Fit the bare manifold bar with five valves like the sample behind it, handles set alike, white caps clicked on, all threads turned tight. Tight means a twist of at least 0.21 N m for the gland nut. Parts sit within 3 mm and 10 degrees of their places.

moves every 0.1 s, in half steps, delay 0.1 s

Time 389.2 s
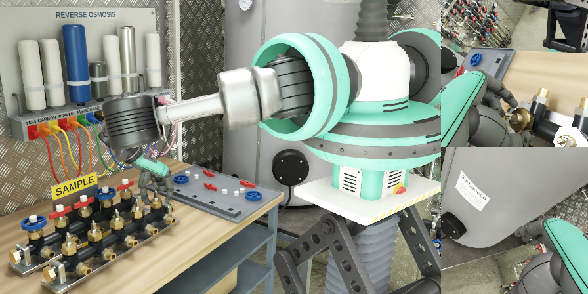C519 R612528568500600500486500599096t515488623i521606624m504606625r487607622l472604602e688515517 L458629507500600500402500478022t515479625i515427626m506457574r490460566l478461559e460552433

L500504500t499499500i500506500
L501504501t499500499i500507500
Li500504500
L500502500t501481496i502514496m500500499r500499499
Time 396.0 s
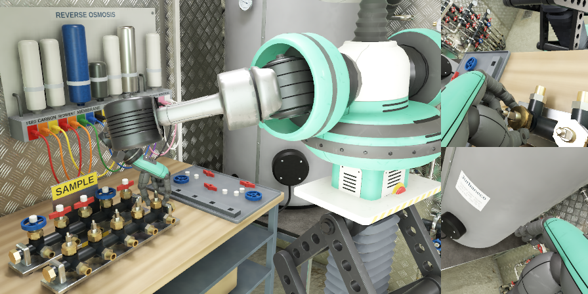C519 R612528568500600500486500599096t515488623i521606624m504606625r487607622l472604602e688515517 L457630507500600500401500485014t515475624i515435625m506456570r490460562l479460556e460553435

L500500500500534500500
L500500500500536500500m500500497r500499497l500499498
L500500500500536500500
L501500499499536501500t500464484m500500497l500499498e503494531
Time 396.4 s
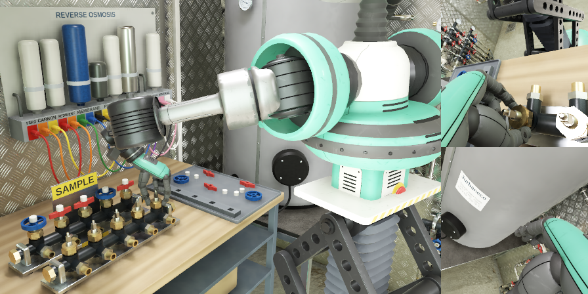C519 R612528568500600500486500599096t515488623i521606624m504606625r487607622l472604602e688515517 L457630508500600500400500506014t518474624i515435625m507456566r490460559l479460553e460554440

L500498497499536501500t502465485m500499498r499499498l500499498
L499498496500534500500
L500498494500522500500
L499498493499510501500t500466485i507536482m500499499r500498499
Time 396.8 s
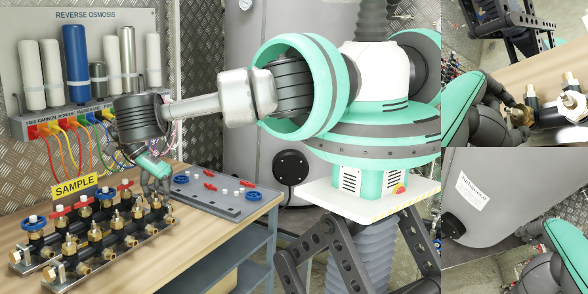C519 R612528568500600500486500599096t515488623i521606624m504606625r487607622l472604602e688515517 L458630508500600501405500530013t517473624i515435625m507456563r490458556l478458551e461554446

hold
hold
Lt499482494i503519493r500501500
Lt501500500i500501500
Lt500501500i500499500
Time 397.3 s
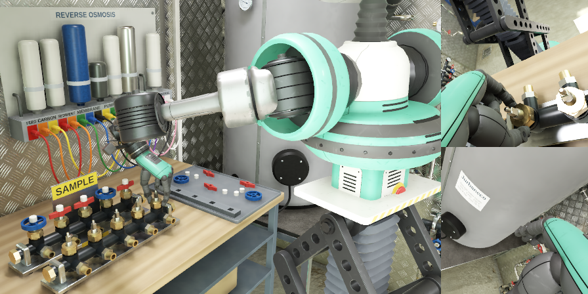C519 R612528568500600500486500599096t515488623i521606624m504606625r487607622l472604602e688515517 L458630508500600500406500534014t518473624i515435625m507455562r490457556l478458551e461554447

Lt500501500i500499500
Lt500501500i500499500
Lt500502500i500499500
Lt500508500i501492500m500501505r500502502l500501503
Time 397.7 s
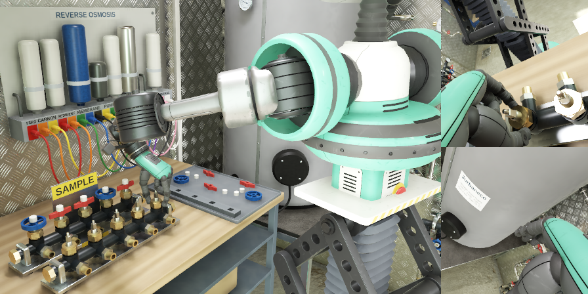C519 R612528568500600500486500599096t515488623i521606624m504606625r487607622l472604602e688515517 L458630507500600500406500534018t517476624i514431625m507455562r490458556l478458551e461554446

Lt499509500i501489500m500502507r500501506
Lt498506500i500493500m500502507r500501505l501502506
Lt499502500i500498500m500500506
Lt499500500i500501500m500500505r500500502l500500503
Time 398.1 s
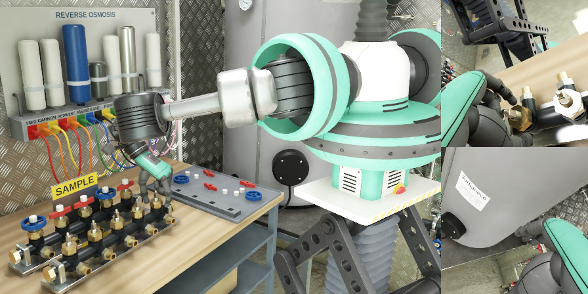C519 R612528568500600500486500599096t515488623i521606624m504606625r487607622l472604602e688515517 L458630507500600500406500534030t516484624i515422625m507457569r490459561l478460555e461554446

Lt499499500r500500502l500500502
L501488501r500500502
L501468501r500500502
L494452491500494500500r500500502l501500501
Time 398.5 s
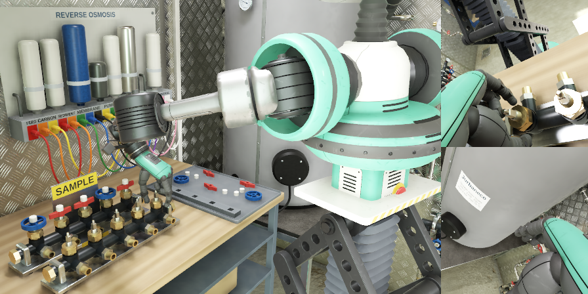C519 R612528568500600500486500599096t515488623i521606624m504606625r487607622l472604602e688515517 L458629507500600500406500534029t515484624i515423625m507457574r490460563l478461558e461554446

L485450476500486500500r500500502
L469462455500472500500
L454478433501458499500
L454504430500456497500
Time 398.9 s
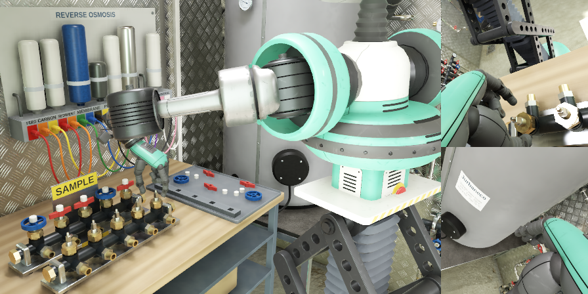C519 R612528568500600500486500599096t515488623i521606624m504606625r487607622l472604602e688515517 L455620503499600500403499525029t515484624i515423625m507457574r490460565l479461559e459550439

L468526450499470499500
L485542476500484500500e500504489
L493544493500494500500
L499534499
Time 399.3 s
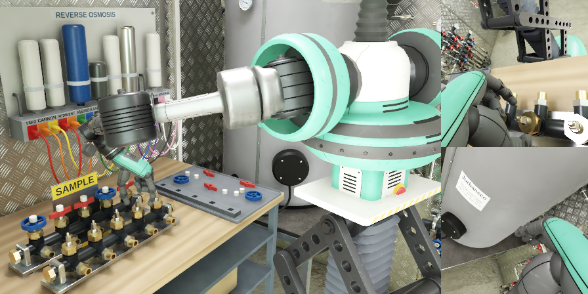C519 R612528568500600500486500599096t515488623i521606624m504606625r487607622l472604602e688515517 L448624493500600500400500503029t515484624i515423625m507457574r490460566l479461559e459550428

hold
hold
hold
hold
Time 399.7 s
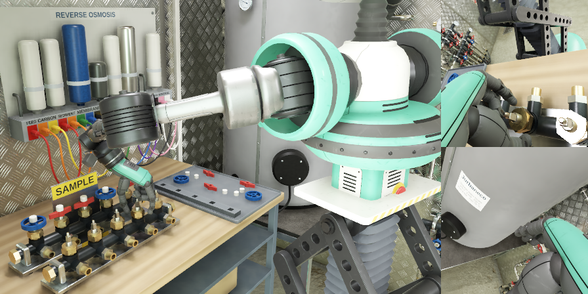C519 R612528568500600500486500599096t515488623i521606624m504606625r487607622l472604602e688515517 L448628492500600500400500502029t515484624i515423625m507457574r490460566l479461559e460551429

hold
L499502501500502500500t500498500i500503500
L499502501500504500500t500496500i500505500
L499502501t500496500i500505500
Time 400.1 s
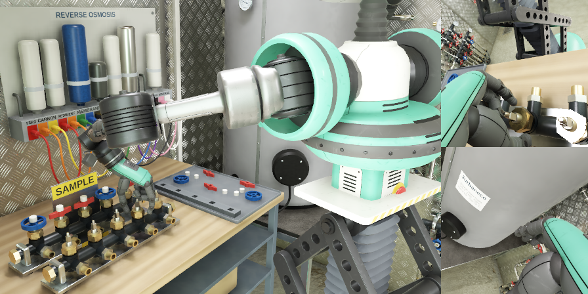C519 R612528568500600500486500599096t515488623i521606624m504606625r487607622l472604602e689515517 L447628493500600500400500503027t515483624i515424626m507457574r490460566l479461559e460551429

L500502500t500496500i500505500
L500504500t500497500i500505500
L500504500t500497500i500505500
L499504499t500497500i500505500
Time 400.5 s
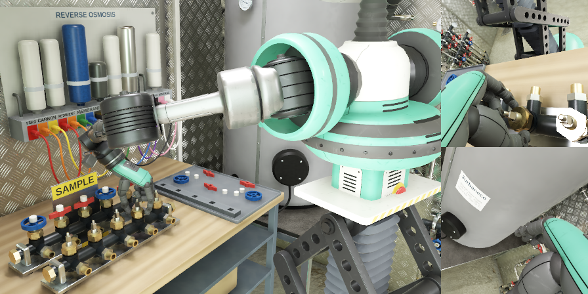C519 R612528568500600500486500599096t515488623i521606624m504606625r487607622l472604602e689515517 L447629493500600500400500504020t515478624i515431626m507457574r490460566l479461559e460551430

Lt500496500i500506500
Li500501499
L500500500t500494499i501509498
Lt502479494i504523492m500500497r500500498l500500498
Lt503466487i506535484r500500497
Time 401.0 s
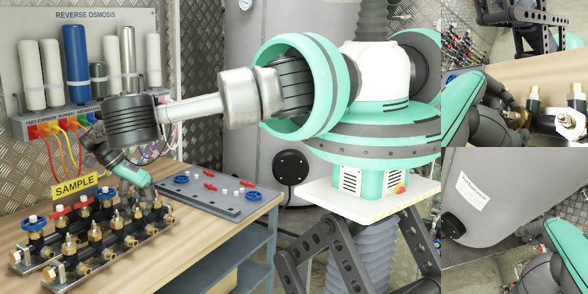C519 R612528568500600500486500599096t515488623i521606624m504606625r487607622l472604602e689515517 L447629493500600500400500504016t515476624i515434625m507457574r490460566l479461559e460551430

Lt504463485i507537482m500500497r500500497l500500497
Lt503471490i504530487m500500497r500500497
Lt502479494i503523492m500500497r500500497l501499498
L500500500500502500500t502485496i502517495m500500497r500500497l501499498
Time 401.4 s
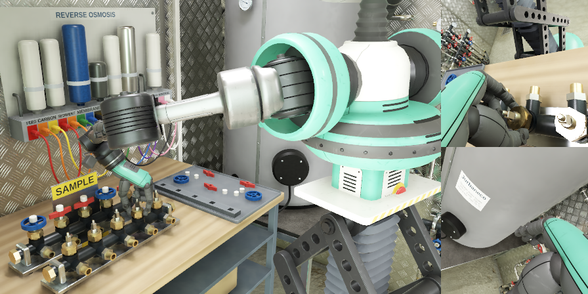C519 R612528568500600500486500599096t515488623i521606624m504606625r487607622l472604602e688515517 L447629493500600500400500504014t515475624i516435625m507457570r490460562l479460556e460551430

L500500500500512500500t502484496m500500497r500500497l500499498
L499500501500524500500t503480494i504521492m500500497l500500498
L499500501500532500500t502476492i504525490m500500497r500499497l500500498
L500500500500532500500t502475491i505527489m500500497l500499498
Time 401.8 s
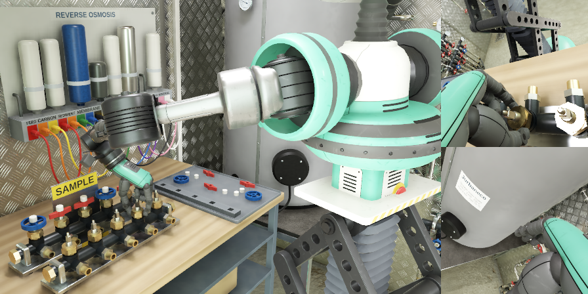C519 R612528568500600500486500599096t515488623i521606624m504606625r487607622l472604602e689515517 L447630493500600500401500515014t516475624i515434625m507456566r490460558l479460553e460552432

L500498500500532500500t502471489i506530487m500499498
L500500500500532500500t501473490i505529488r499499499l500499499
L500500500500532500500t501481495i502522493m500499498l500499498
L500498503499532501500t500483496i503520494r500499499
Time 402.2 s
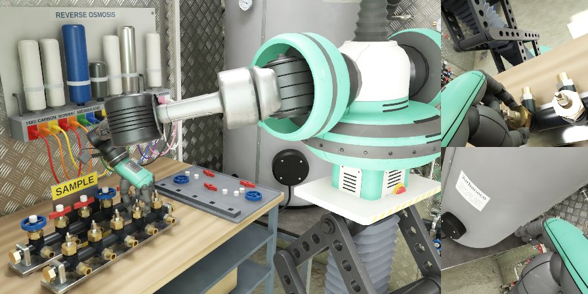C519 R612528568500600500486500599096t515488623i521606624m504606625r487607622l472604602e688515517 L447630493500600500407500536014t516474624i515434625m507456563r490458556l478458551e460552436

L500498503499534501500t501479494i504524492m500499499r500498499
L500500503500534500500t500483495i503520493
L501500501500532500500t500479493i504524491l500500501e500492514
L501500501500530500500t500475492i505528489m500500501
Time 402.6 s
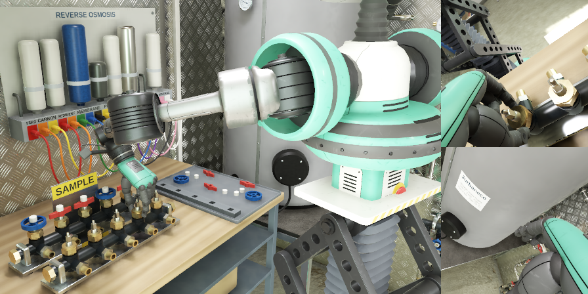C519 R612528568500600500486500599096t515488623i521606624m504606625r487607622l472604602e688515517 L447630493500600500418500557015t516474624i515434625m507455562r490457555l478458550e460553440

L500500503500520500500t501471490i506531487
Lt501468487i506534484
Lt502465485i507537481
hold
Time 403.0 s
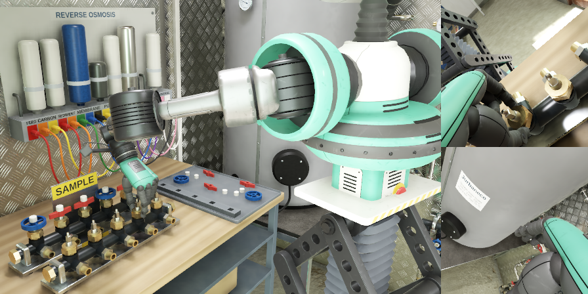C519 R612528568500600500486500599096t515488623i521606624m504606625r487607622l472604602e688515517 L448630493500600500425500566014t516474624i516434625m507455563r490456555l478458551e460552442

Lt501473491i504529488
Lt500491498i501511497
L501498501t500501500i500499500
Lt500501500i500499500
Lt500502500i500499500
Lt500502500i500499500
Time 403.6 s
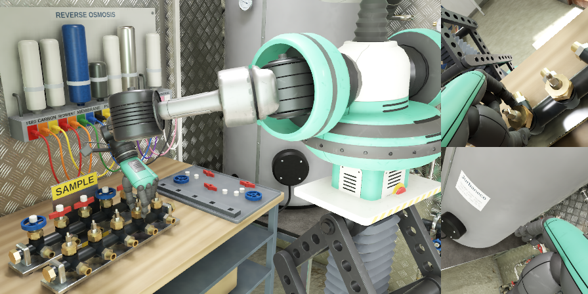C519 R612528568500600500486500599096t515488623i521606624m504606625r487607622l472604602e688515517 L448629493500600500425500566018t516476624i516432626m507455563r490456555l478458551e460551442

Lt500505500i500494500m500501502r500501501l500501501
L500500500t500507500i500490499m500501505r500503503l501502505
Lt499506500i499493499m500500506r500501505l501501503
Li499497500m499500506r500503505l501502505
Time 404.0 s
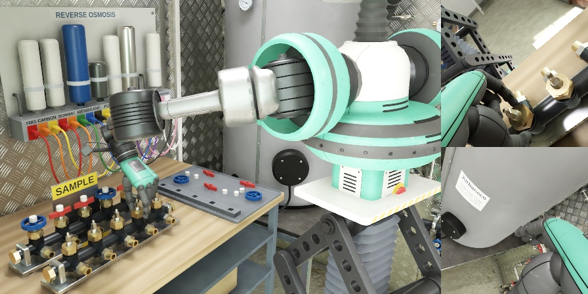C519 R612528568500600500486500599096t515488623i521606624m504606625r487607622l472604602e688515517 L448629493500600500425500566027t516482624i516424625m507456566r490459558l478459554e460551442

Lm499500505r500501506l500500503
L500498500m500501505l500500502
Lr500499503l500500502
Lr500500502
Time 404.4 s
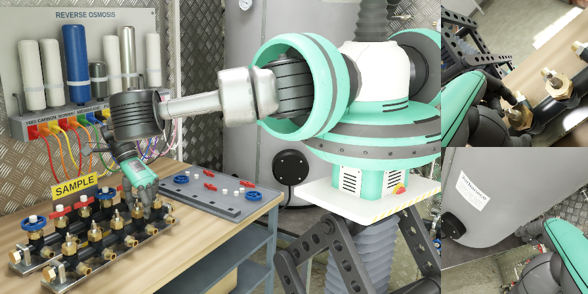C519 R612528568500600500486500599096t515488623i521606624m504606625r487607622l472604602e688515517 L448629493500600500425500566030t515484624i515422626m506456573r490460564l478460557e460552442

L500498500500496500500
L499494499500470500500
L499492496501436501500l501500501
L499496496501406501500
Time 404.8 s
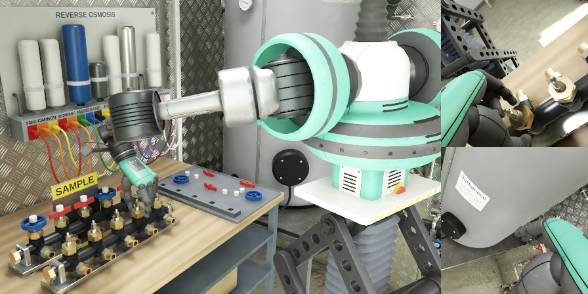C519 R612528568500600500486500599096t515488623i521606624m504606625r487607622l472604602e688515517 L447629493500600500417500555030t515484624i515423626m507456574r490460566l478460559e460552441

L500500497500388500500l501501501e498492429
L500500500501378499500
L500498500501374499500
L500498500503374500500
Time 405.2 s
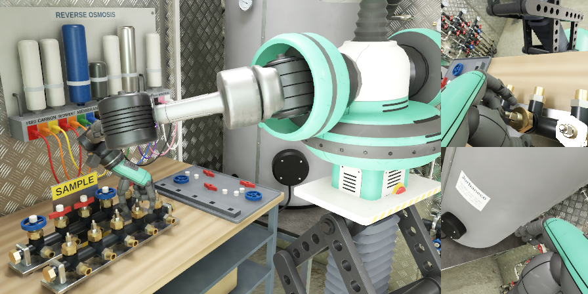C519 R612528568500600500486500599096t515488623i521606624m504606625r487607622l472604602e689515517 L447628493499600499400499492030t515484624i515423626m507456574r490460566l479461560e460550427

L500500500501376501500
L501500499501378501500
L501500499503382500500
L501498499503400500500
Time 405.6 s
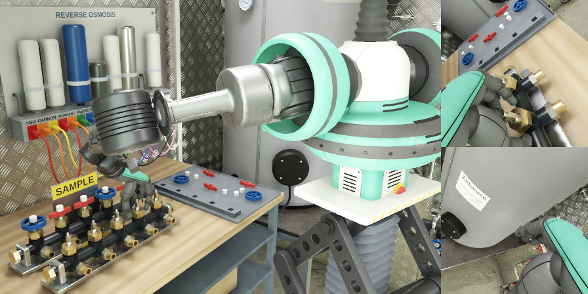C519 R612528568500600500486500599096t515488623i521606624m504606625r487607622l472604602e688515517 L447628493499600499451499413030t515484624i515423626m507456574r490460566l479461560e463545407

L500500500503418500500
L501500501501430501500
L503500500500436500500
L503498500500440500500
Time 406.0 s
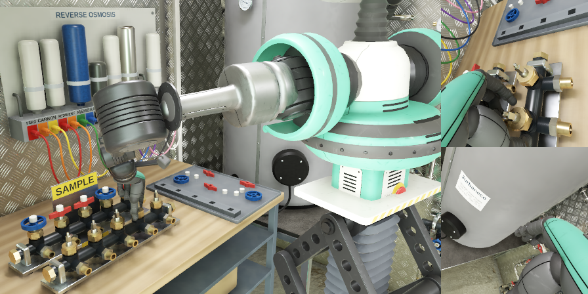C519 R612528568500600500486500599096t515488623i521606624m504606625r487607622l472604602e688515517 L447628493500600499506499400030t515484624i515423626m506456574r490460566l479461560e467541398

L503500500500440500500m499500500
L503500500501440501500
L503500500501436501500
L500500500501436501500m500501500
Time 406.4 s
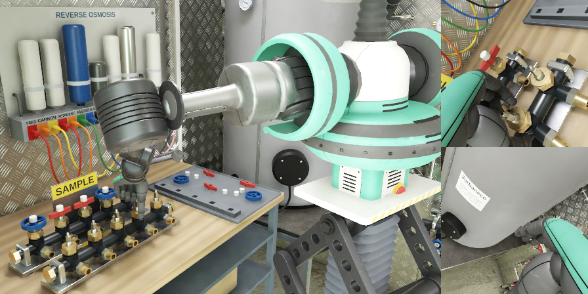C519 R612528568500600500486500599096t515488623i521606624m504606625r487607622l472604602e688515517 L447628493500600500546500411030t515484624i515423626m506456574r490460566l479461560e468540396

L500500500501456501500
hold
hold
hold
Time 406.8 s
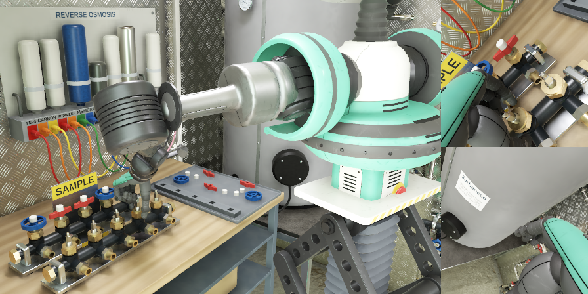C519 R612528568500600500486500599096t515488623i521606624m504606625r487607622l472604602e688515517 L447628493500600501566501425030t515484624i515423626m506457575r490460566l479461560e468541397

Lm501500500
Lt500498500i500503500
Lt500495500i500505500
L501502501i500506500
Lt500496500i500506500
L501504501499500499500t500497500i500506500
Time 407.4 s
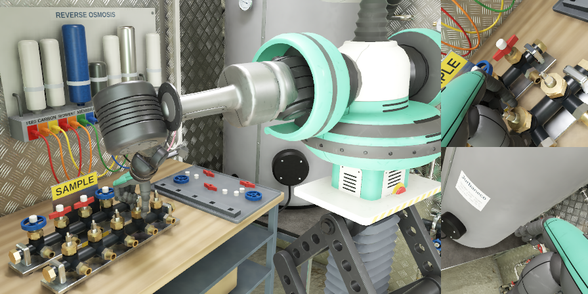C519 R612528568500600500486500599096t515488623i521606624m504606625r487607622l472604602e688515517 L447628493500600501566501425024t515480624i515427626m507457574r490460566l479461560e468541398

L503506500t500497500i500506500
Lt500497500i500506500
L503506500t500496500i500501499m499500501
Li500500499
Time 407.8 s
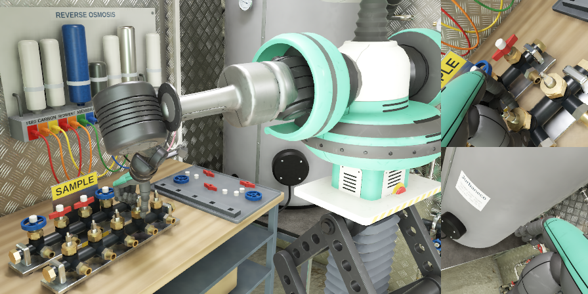C519 R612528568500600500486500599096t515488623i521606624m504606625r487607622l472604602e688515517 L447629493500600500566500425017t515477624i515432626m507457573r490460566l479461560e467541398

Lt500495499i501510498l500500499
L501506499499502501500t500488497i502518496m500500498r500500497l500500498
L503506500499522501500t501481495i503523493m500500497l501500497
L504506499499546499500m500500497r500500497
